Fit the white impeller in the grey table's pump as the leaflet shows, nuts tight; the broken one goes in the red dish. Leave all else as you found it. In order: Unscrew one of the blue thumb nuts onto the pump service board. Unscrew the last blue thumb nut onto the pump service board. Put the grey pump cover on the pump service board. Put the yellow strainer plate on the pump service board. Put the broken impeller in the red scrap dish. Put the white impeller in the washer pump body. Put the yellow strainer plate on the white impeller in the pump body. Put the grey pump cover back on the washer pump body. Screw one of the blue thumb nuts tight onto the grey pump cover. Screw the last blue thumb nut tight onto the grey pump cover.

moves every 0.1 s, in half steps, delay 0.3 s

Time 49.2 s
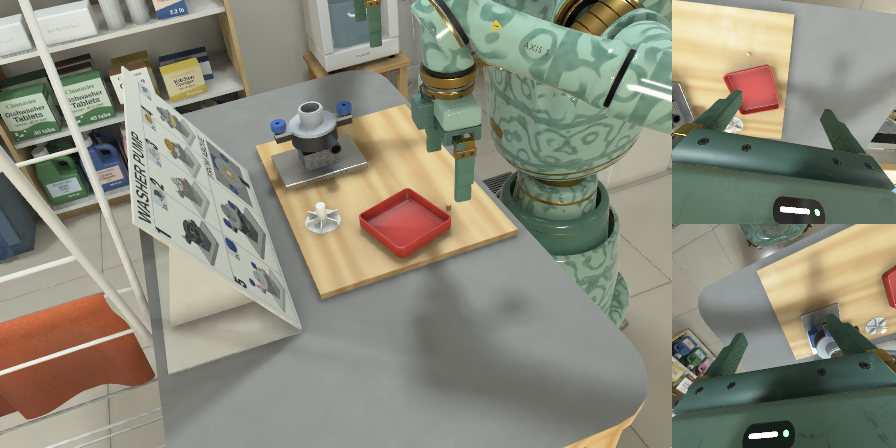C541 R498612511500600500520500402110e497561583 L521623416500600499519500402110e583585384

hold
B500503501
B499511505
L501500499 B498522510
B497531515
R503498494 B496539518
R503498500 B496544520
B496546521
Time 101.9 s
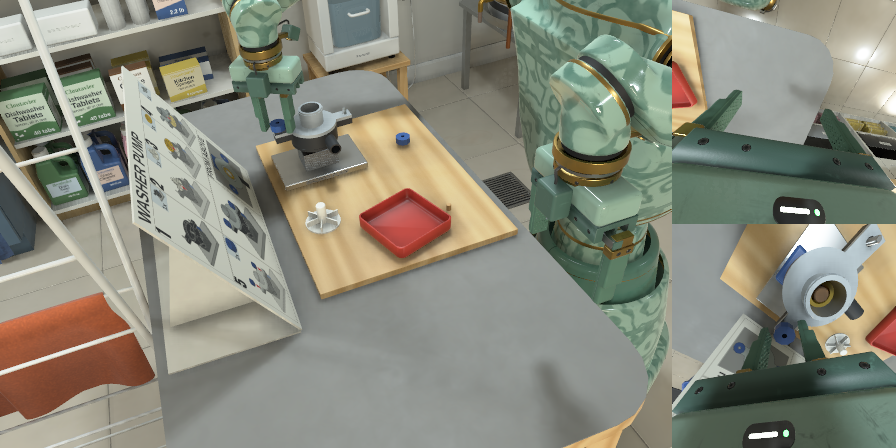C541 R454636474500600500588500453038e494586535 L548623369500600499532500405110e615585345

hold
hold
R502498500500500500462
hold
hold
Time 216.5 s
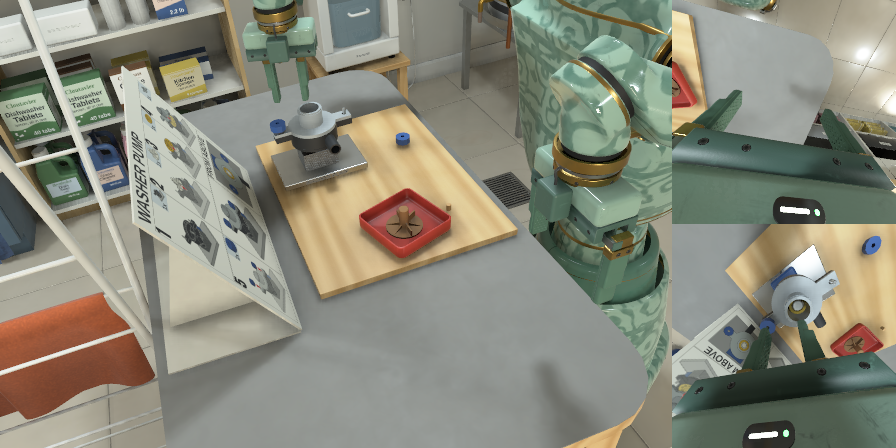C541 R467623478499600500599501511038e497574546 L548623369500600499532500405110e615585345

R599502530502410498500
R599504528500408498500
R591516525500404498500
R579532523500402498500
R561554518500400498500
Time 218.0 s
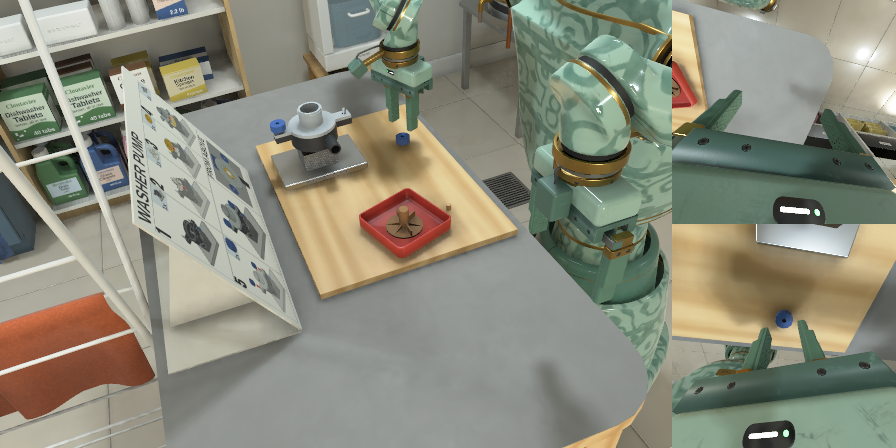C541 R511650490500600500434500575038e498582561 L548623369500600499532500405110e615585345

R502500500500500500500
R502500500
hold
hold
R500506500500494500500
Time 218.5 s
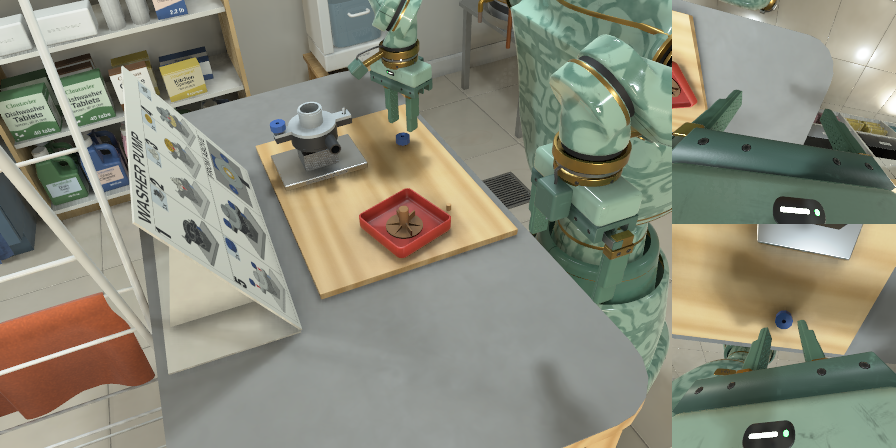C541 R511650490500600500434500575038e498583561 L548623369500600499532499405110e615585345

R500518500500488500500
R500532500500482500500
R500540500500480500500
R500534500500486500500
R500522500
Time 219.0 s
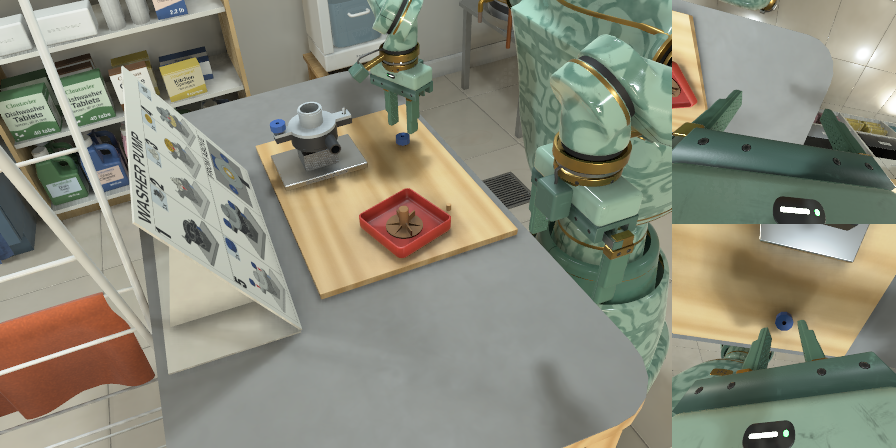C541 R511653490500600500430500571038e498584560 L548623369500600499532500405110e615585345

R500510500
hold
hold
R500500500500500500462
hold
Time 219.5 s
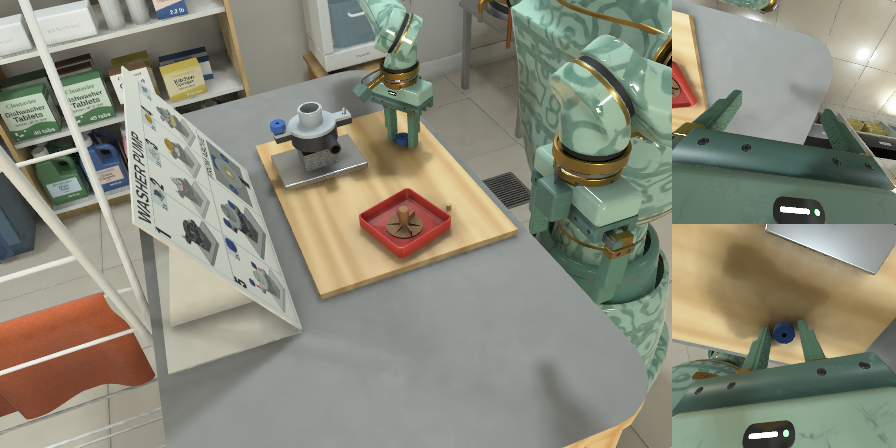C541 R510660490500600500424500565038e497587559 L548623369500600499532499405110e615585345

hold
R502498500
hold
hold
hold
R500488502
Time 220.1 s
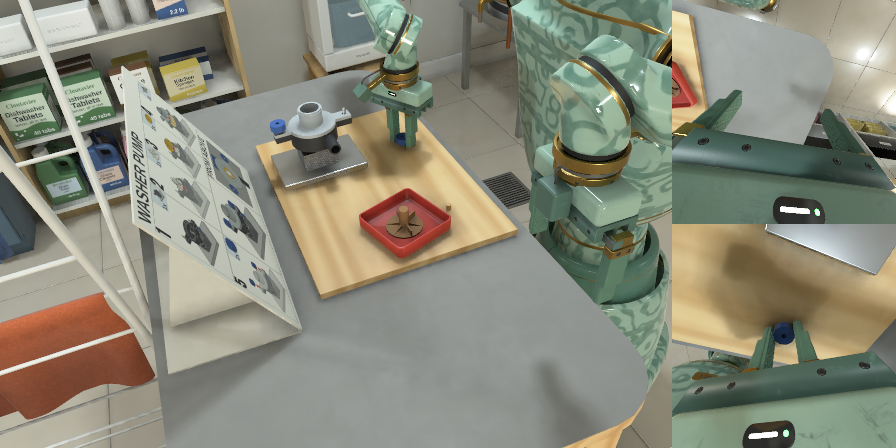C541 R510660490500600500424500565027e497587559 L548623369500600499532500405110e615585345

R500472502500494500500
R502450500500466500500
R502428500500436500500
R502412500500414500500
R500406500500402498500
R492410498500398498500
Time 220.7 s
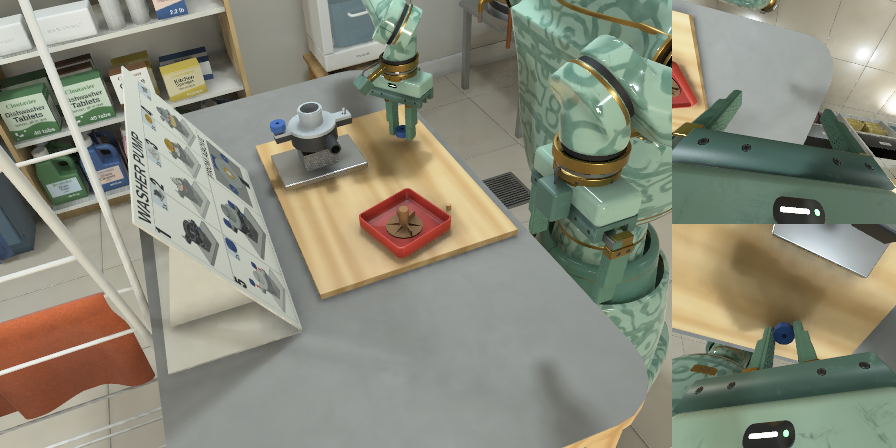C541 R510652490500600500414500551027e499581560 L548623369500600499532499405110e615585345

R484418495500398498500
R470432493500398500500
R456446490500398500500
R440464486500398500500e507476484
R427480483500400500500e501484476
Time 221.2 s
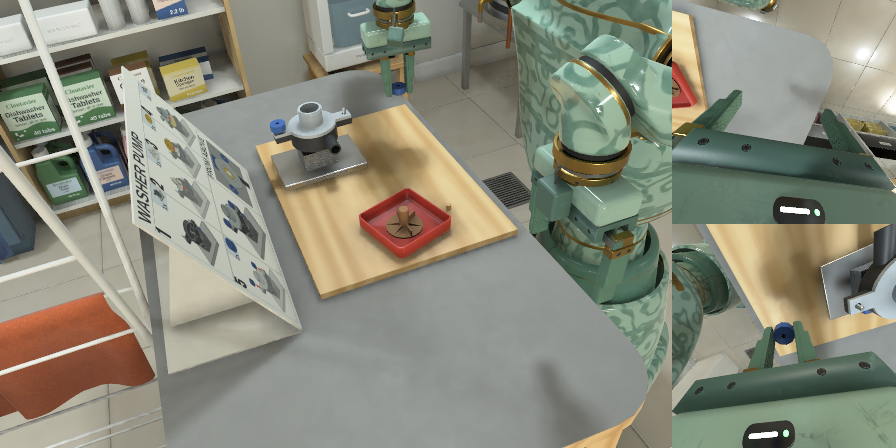C541 R508629489500600500407500463027e504568562 L548623369500600499532499405110e615585345

R417492481498400500500e493496472
R415502481498400502500e489502468
R431520485498406502500
R452534490500416502500
R474536493500436502500
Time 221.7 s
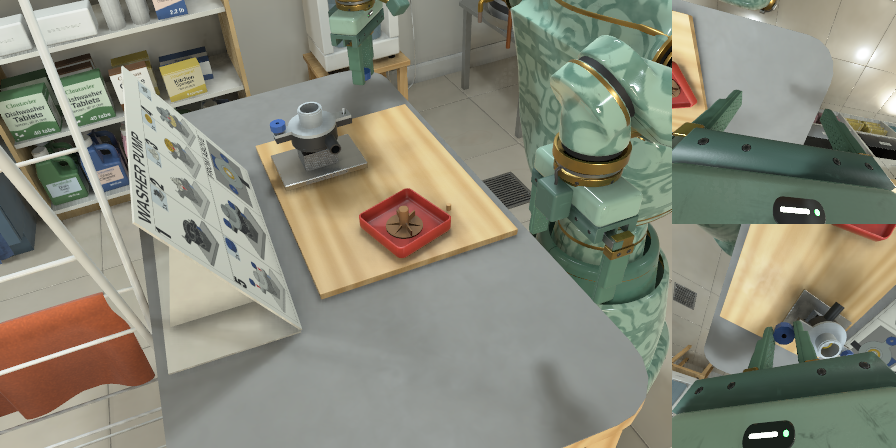C541 R489622485501600500474500403027e504565555 L548623369500600499532499405110e614585345

R490528498500460502500
R500516500500480502500
hold
hold
hold
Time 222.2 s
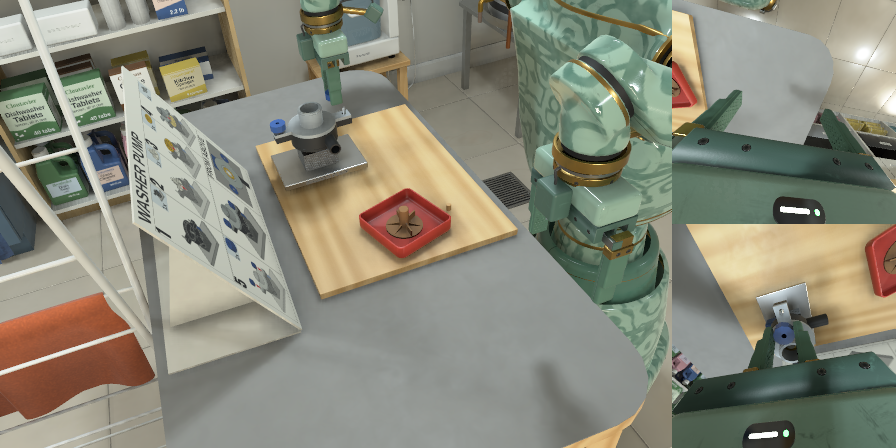C541 R480629483500600500532500405027e501568552 L548623369500600499532499405110e614585345

hold
R508502502
R516508507
R520510507
R518510507
R512510504
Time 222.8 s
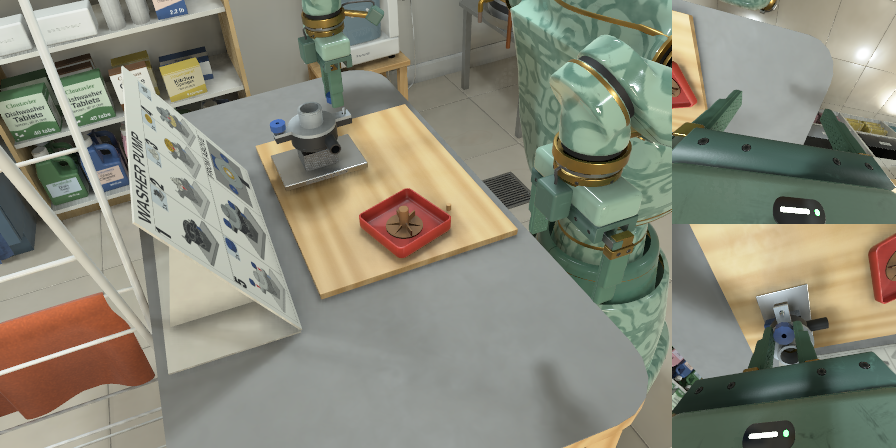C541 R481630483500600500533500406027e501569553 L548623369500600499532500405110e614585345

R504510502
R500510500
R500508500
R502504500
hold
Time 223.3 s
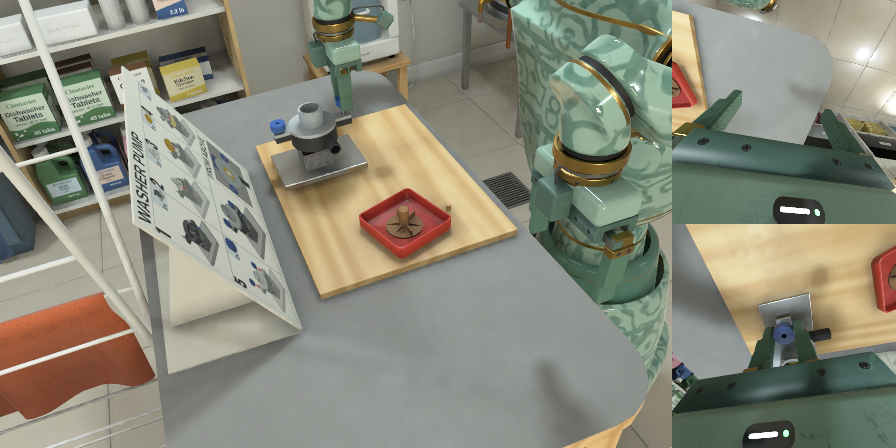C541 R484633484500600500533500406027e501570554 L548623369500600499532500405110e614585345

hold
hold
R500506500
R500510500500504500500
R502508502500530500500
R500502502500560500500
